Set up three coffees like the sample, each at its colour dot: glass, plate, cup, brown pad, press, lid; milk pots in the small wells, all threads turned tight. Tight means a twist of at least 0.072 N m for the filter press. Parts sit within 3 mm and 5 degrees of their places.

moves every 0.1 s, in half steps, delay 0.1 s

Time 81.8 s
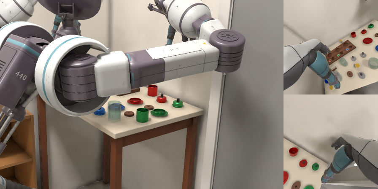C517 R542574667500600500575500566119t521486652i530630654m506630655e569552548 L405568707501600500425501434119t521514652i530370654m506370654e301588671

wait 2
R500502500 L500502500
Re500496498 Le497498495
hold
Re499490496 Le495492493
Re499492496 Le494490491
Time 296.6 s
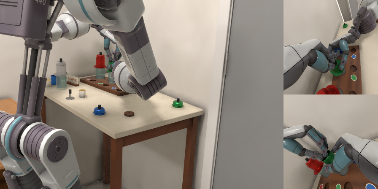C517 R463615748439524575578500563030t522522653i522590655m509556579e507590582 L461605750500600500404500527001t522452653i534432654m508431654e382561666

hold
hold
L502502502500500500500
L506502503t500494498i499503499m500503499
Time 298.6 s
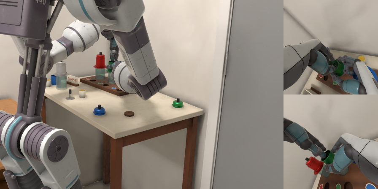C517 R462615748439524575577500563030t522523653i522590655m509556579e507590582 L462603749502600499500499400015t521460653i534425655m509425654e388589643

L504504501501398504500e601470512
L504502499501440506500
L500500500501476506500
hold
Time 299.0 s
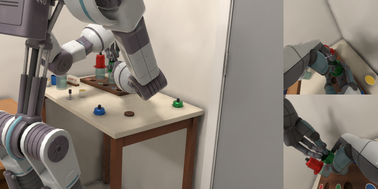C517 R463615748439524575577500563030t522522653i522590655m509556579e507590582 L462604749501600500562499421014t521459653i534425655m509425654e407586644

L498502502500500502500
Li500501500
L502504502t500497500i500505500m500504500
L502508500t500496500
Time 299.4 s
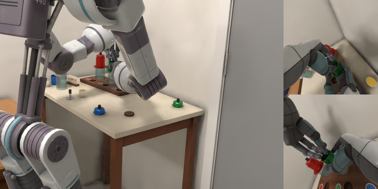C517 R462615748439524575577500563030t522522653i522590655m509556579e507590582 L462604749500600500563500422014t521459653i534425655m509425654e408586644

Lt500496500i500506500m500505500
L500508500t500496500i500506500m500505500
Lt500501500i500506500m499500500
L502506500t500497499i499502499m500501499
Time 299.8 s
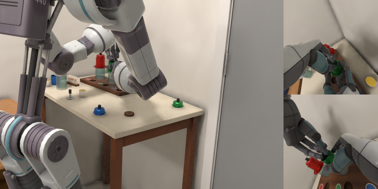C517 R462615748439524575577500563030t522523653i522590655m509556579e507590582 L462605749500600500563500422006t521456653i534431655m509429655e408586644

L502504498t501491497i499502498m500503498
L502504498500502500500t501490497m500504498
L500502498498534500500i499503498
L498502500498582500500
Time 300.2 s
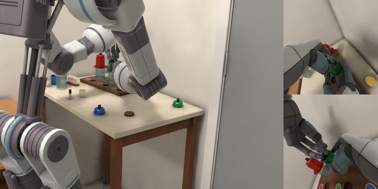C517 R462615748439524575577500563030t522523653i522590655m509556579e507590582 L462605749500600500563500422003t522454652i534432654m509430654e408586644

L494502501498616498500i499505498m500505498e370522499
L494502501498626498500t500492497
L496502501499622496500t500490497i499506498m500505498
L498502502499616496500t499489497i498506498
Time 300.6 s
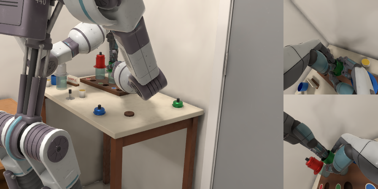C517 R462615748439524575577500563030t522523653i522590655m509556579e507590582 L462605749498600499500499400002t523454652i534432654m509430654e387589644

L497502504499612496500
L497502504497606495500
L497502506497602495500
L499502506497602495500
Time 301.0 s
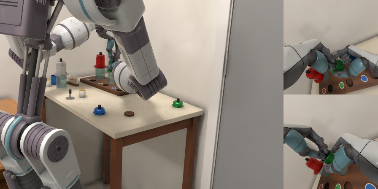C517 R462615748439524575577500563030t522522653i522590655m509556579e507590582 L461605749498600500424499435002t522453653i534432654m509430654e371580652

L501502506496602497500
L503504507496604497500e531414567
L503504507496604497500
L499502508496598499500
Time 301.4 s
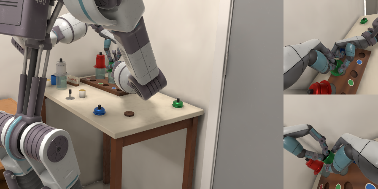C517 R463615748439524575578500563030t522523653i522590655m509556579e507590582 L462605749499600501400499492002t522454653i534432654m509431653e374570660

L501502504498564500500
L504502503498528500500
L500502502
hold
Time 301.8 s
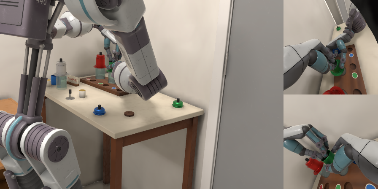C517 R463615748439524575577500563030t522523653i522590655m509556579e507590582 L462605750500600500407500537002t523453653i534432654m509431653e384558668

hold
hold
L504502501t499493498i499504499m500503499
L504502501t500498500i500501500m500501500
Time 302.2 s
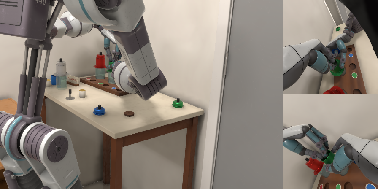C517 R463615748439524575577500563030t522523653i522590655m509556579e507590582 L461605750500600500407500538002t523453653i534432654m509430654e385557668

L504500501t500501500i500499500m500499500
L504496501500494500500
L504494501500460500500t500500499i500499500m500499500
L502490498500422500500t500500499i500499500m500498500
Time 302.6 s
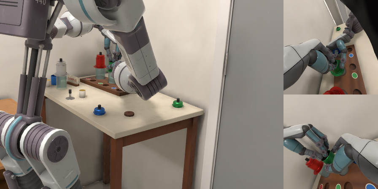C517 R463615748439524575577500563030t522523653i522590655m509556579e507590582 L462605750500600500407500537006t523456653i534431654m509430654e385558668

L498492498502400500500t500501499i500497500m500497500e443596435
L498490498502396498500i500496500e466598429
L500498498502396498500i500498500e477584435
L500500500502398500500
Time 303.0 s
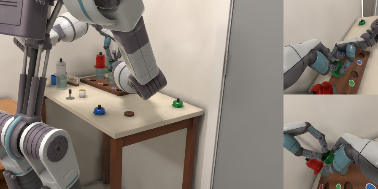C517 R462615748439524575577500563030t522523653i522590655m509556579e507590582 L462603749499600499403499477010t522458652i534428654m509427654e375573658

L500502500502398500500i500498500m500499500
L500500500502396500500t499501501
L502500498504390501500m500499501
L504502499504384503500m500499501
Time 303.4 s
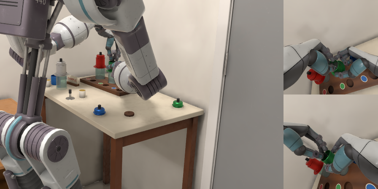C517 R462615748439524575577500563030t522523653i522590655m509556579e507590582 L461603749500600498441499419012t522458653i534426654m509426654e374584648

L504504501502378502500
L504504501502378502500
L502504500501382504500
L504504501501396506500e606472509
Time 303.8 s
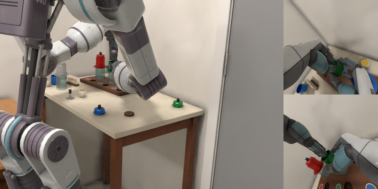C517 R462615748439524575577500563030t522522653i522590655m509556579e507590582 L462603749502600499519498402014t522459653i534425655m509425655e392589643

L502502500501434506500
hold
L498502500
hold
